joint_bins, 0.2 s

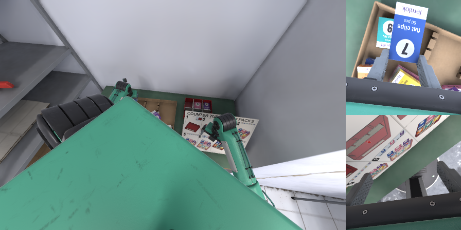R joints 24 5 -52 106 24 -115 60, 423 24 1011, 0 0 -100, 0 -100 0, 110. L joints -20 29 34 100 28 -78 21, 351 663 938, 23 24 -94, 70 -71 -1, 48. Torso joints 882. Base. Camera 105 46 1658, 40 33 -85, 64 -77 0

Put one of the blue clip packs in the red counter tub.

128 128 128 128 128 128 128 255 132 144 109 127 151 124 91 88 128 128 128 128
